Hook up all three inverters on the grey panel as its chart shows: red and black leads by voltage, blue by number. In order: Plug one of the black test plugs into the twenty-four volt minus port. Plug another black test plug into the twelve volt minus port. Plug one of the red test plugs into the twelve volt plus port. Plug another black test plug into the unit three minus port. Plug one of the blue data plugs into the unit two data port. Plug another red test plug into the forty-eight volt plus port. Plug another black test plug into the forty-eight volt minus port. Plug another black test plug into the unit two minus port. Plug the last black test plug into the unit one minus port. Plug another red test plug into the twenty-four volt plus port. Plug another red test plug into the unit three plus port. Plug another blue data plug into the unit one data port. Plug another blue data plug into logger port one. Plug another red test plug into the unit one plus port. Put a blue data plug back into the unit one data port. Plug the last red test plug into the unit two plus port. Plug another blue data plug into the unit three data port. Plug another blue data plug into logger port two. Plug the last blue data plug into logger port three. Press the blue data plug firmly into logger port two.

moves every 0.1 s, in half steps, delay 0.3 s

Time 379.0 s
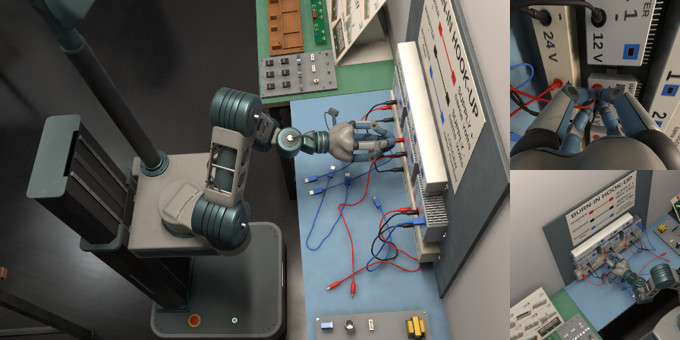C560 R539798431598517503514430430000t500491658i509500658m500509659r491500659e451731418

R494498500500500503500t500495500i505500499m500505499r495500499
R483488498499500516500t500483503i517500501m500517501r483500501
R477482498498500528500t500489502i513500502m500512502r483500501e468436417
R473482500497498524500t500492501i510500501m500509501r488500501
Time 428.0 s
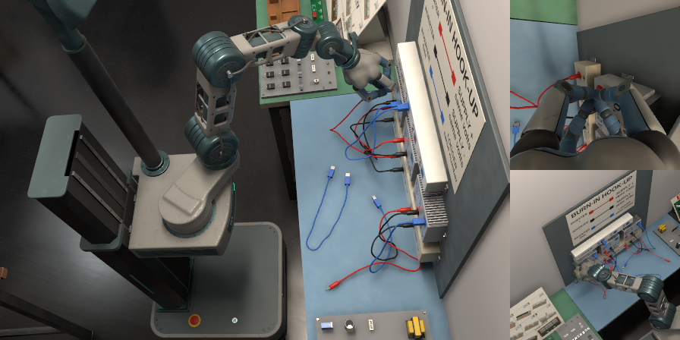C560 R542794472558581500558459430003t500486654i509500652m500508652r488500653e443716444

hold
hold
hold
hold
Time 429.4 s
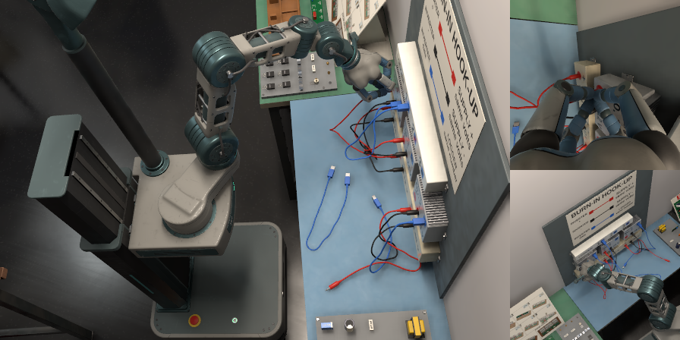C560 R542794472558581500558459430003t500486654i509500652m500508652r488500653e443716444

Rt500490504i514500506m500514506r487500505
Rt500489504i512500504m500512504
Rt500492503i509500503m500508503r493500502
Rt500498500i509500503m500508502r498500500
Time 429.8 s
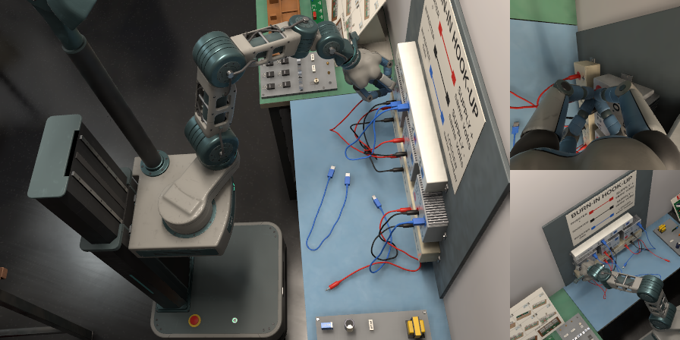C560 R543794472559581500557458429012t500483655i514500654m500514654r485500654e444716444

R501500499501500496500t500501500i510500504m500508503e490500508
R491506498500500476500t500503499i511500504m500509503e465496509
R482512499502500453500i511500504m500510503
R472520498501500433500i510500503m500508503
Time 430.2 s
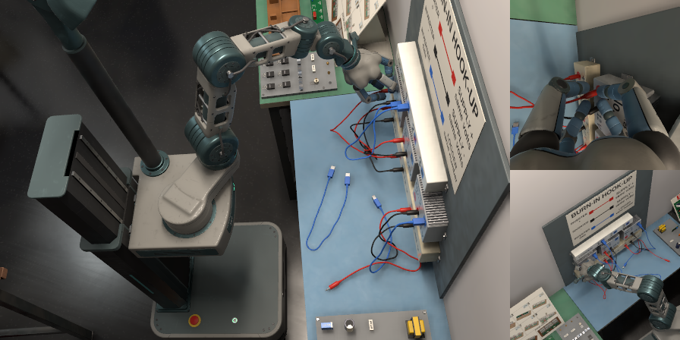C560 R542794472559581500558458430025t500474658i518500655m500519655r476500657e443716445

R467524497501500425500i505500501m500501500
R467522500499498426500i498500499m500497499
R475518501498496434500i495500499m500496499
R483516506499496453500i495500499m500497499
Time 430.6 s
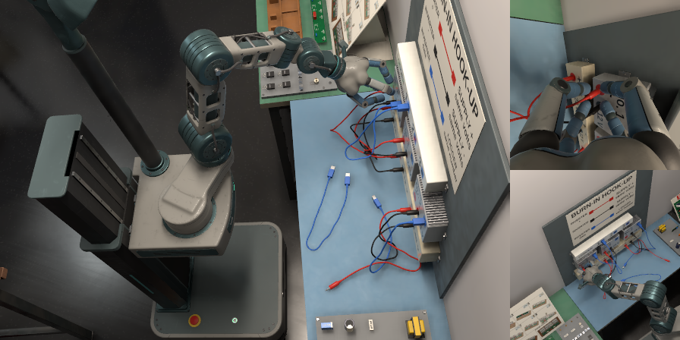C560 R539796471583555501539442429032t500477658i528500659m500528659r476500657e435717450

R490510508499498477500t500501500r501500500
Rt500505500i494500499m500494500r505500500
R503500497i494500499m500495500
R504500498t500505500i494500500m500495500r505500500
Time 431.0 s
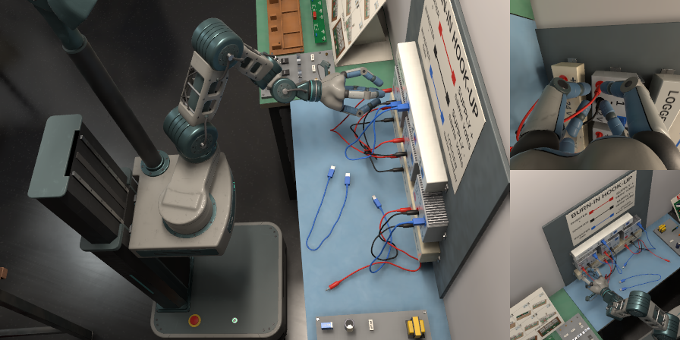C560 R535799472598519503516431430029t500477658i525500658m500525658r476500657e441728466

R504500498500500500500t500505500i495500500m500495500r505500500
R503498500t500505500i496500500m500495500r505500500
Rt500505500i495500500m500495500r505500500
Rt500505500i495500500m500495500r505500500
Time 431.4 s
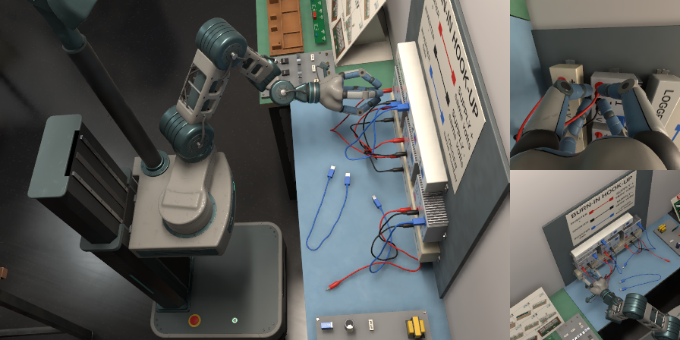C560 R536799472598518502514430430018t500482658i519500657m500519658r481500657e441728467

R501498499t500505500i495500500m500495500r505500500
Rt500506500i495500500m500495500r505500500
R503498500t500506500i495500500m500494500r505500500
R506498500t500502499i494500499m500498499r506500499
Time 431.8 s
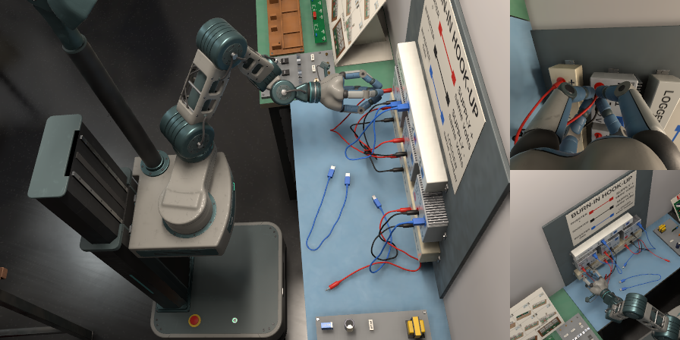C560 R536798472598518503514430430008t500488658i514500658m500514658r486500657e441728467

R514498499i492500499m500499499r501500499
R520500496t500505498i496500498m500495498r504500498
R522502496t500518491i479500486m500477487r522500486
R522502496t500518490i479500485m500475486r525500485
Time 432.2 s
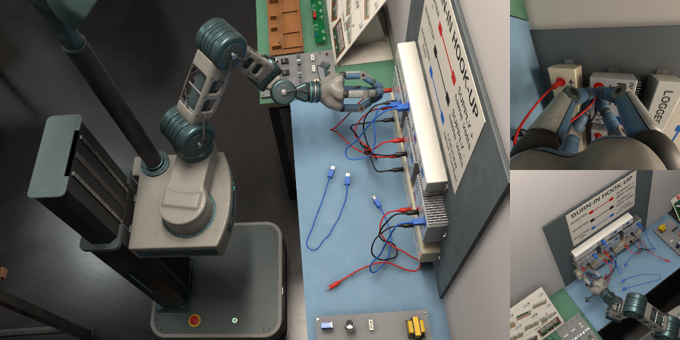C560 R536798472598518503515430430002t500490659i511500659m500512659r489500659e442728466

R524502497t500513493i485500491m500482490r519500490
R522502496t500514493i485500491m500481490r519500490
R518504495t500514492i484500490m500480489r520500488
Rt500515492i483500490r521500488
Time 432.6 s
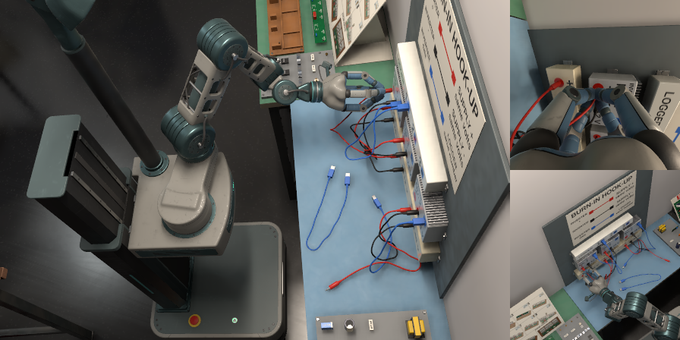C560 R538798472598518503515430430000t500492658i508500657m500511658r488500658e443728466

Rt500515491i482500489m500479488r522500487
Rt500516491i481500488m500477487r523500486
R515504495t500517490i480500487m500476486r524500485
R508502497i479500486m500475484r525500484
R501502499m500476485
R499502499t500509493i488500491m500485490r516500489
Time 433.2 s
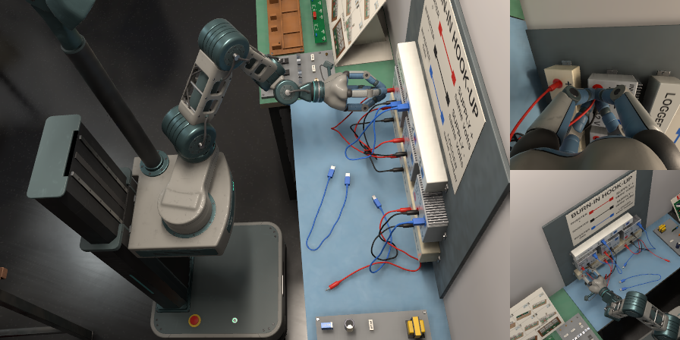C560 R538798472598518503515430430000t500492658i508500657m500511658r488500659e443728466

R496502499t500495497i504500498m500501497r500500496
R493500496t500485500i514500501m500511500r489500499
R486496498500500503500t500493500i508500501m500505500r496500500
R482486499499500516500t500486501i516500502m500514501r487500501
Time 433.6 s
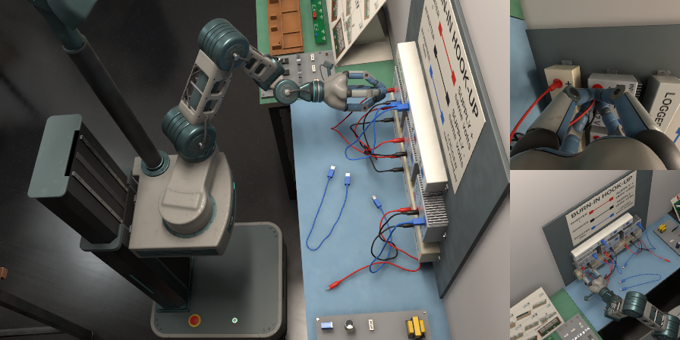C560 R538798472598517503514430430001t500491658i508500657m500511658r488500658e443728466

R477480501498500528500t500495500i507500500m500507500r494500500
R469480499500498524500i505500500r495500500
R455482499t500505500i495500500m500495500r504500500
R435476497500500506500t500505500i496500500m500496500r504500500
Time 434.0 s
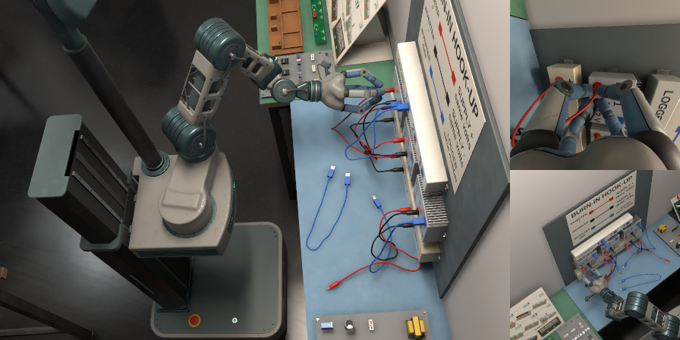C560 R535796472597524502519431430023t500478657i521500658m500521657r479500657e436721460

R417470487500500506500t500505500i495500500m500493500r504500500e401476464
R415478469499500510500t500505500i495500500r505500500e392478453
R423492454499500513500t500505500i495500500m500495500e394484450
R438506443498498514500t500505500i495500500m500495500r504500500e403490455
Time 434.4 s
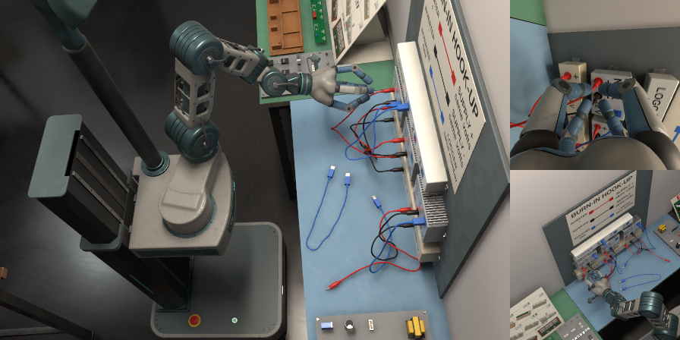C560 R524792472594533503526433430020t500480657i520500657m500520657r480500657e421715452

R447514433498498517500t500504500i495500500m500495500r505500500e415494466
R453518427498498517500t500504498i493500497m500494497r506500497e427496474
R455524421498498520500t500505500i496500500m500496500r504500500
R458524424498496517500i495500500m500496500r504500500
